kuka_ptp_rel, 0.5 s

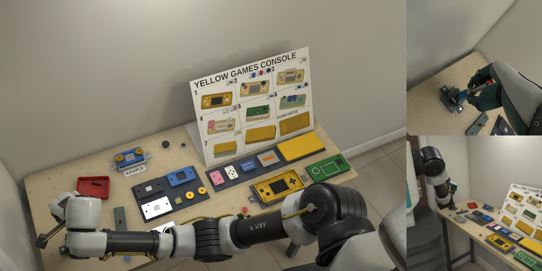R joints 34 16 79 -15 -88 49, 562 -429 938, 1 1 -100, 54 -84 -1, 8, tips 15 35 124, 24 59 125, 6 57 126, -10 41 58, -22 41 52. Torso joints 381. Base. Camera 361 111 1993, -16 -57 -80, -97 22 4

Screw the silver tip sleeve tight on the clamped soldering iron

PTP_REL {A1 3.32, A2 -2.13, A3 -5.87, A4 -6.36, A5 -3.65, A6 10.23}
GRIP(0.0)
SET_thumb({thumb_x -0.7, thumb_y -1.0, thumb_z 0.4})
SET_ring({ring_x 0.1, ring_y 1.2, ring_z -1.0})
SET_little({little_x -0.3, little_y 1.0, little_z -1.7})
